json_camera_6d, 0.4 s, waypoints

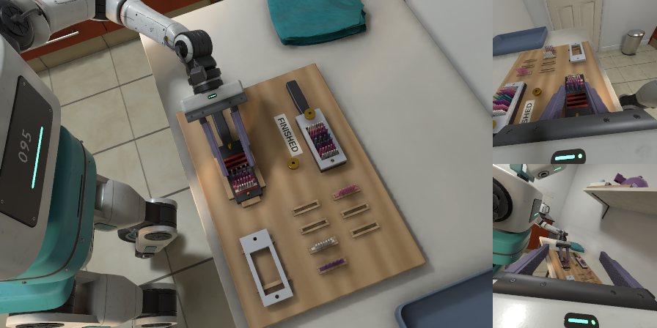R -144 247 474, 20 -87 46, 92 0 -39, 128. L -19 3 874, 34 93 13, -93 35 -6, 47. Camera 849, -10 -42 -90
{"right": {"position": [-0.144, 0.247, 0.474], "rotation": [-0.341, -0.500, -0.796, 0.919, 0.002, -0.394], "gripper": 0.128}, "left": {"position": [-0.019, 0.003, 0.874], "rotation": [0.101, 0.106, -0.989, -0.934, 0.353, -0.057], "gripper": 0.047}}

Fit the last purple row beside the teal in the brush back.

{"right": {"position": [-0.144, 0.247, 0.474], "rotation": [-0.340, -0.500, -0.796, 0.919, 0.004, -0.395], "gripper": 0.128}, "left": {"position": [-0.016, -0.014, 0.825], "rotation": [0.101, 0.106, -0.989, -0.934, 0.353, -0.057], "gripper": 0.047}}
